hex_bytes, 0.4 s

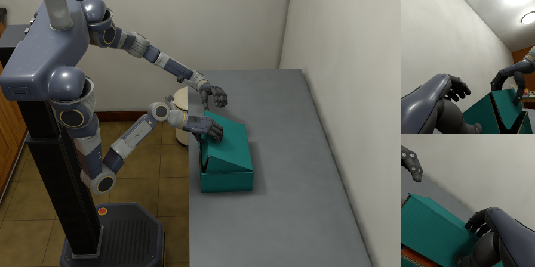R 30 1070 1098, 37 93 2, 93 -37 4, 54, tips 15 14 125, 21 83 126, 4 83 125, -13 80 122, -28 80 109. L 43 1071 1272, 11 37 -92, -54 80 26, 59, tips 15 -10 124, 21 -84 125, 4 -84 125, -13 -85 121, -27 -86 109. Base. Camera 2044, 0 69 72, 100 0 0

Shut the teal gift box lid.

8007FB8177B57F27FA6B17FE7C08028008228018008258018008168018008008007F28007DF80080080060E800800800800800800800800800800800800800800800800800800
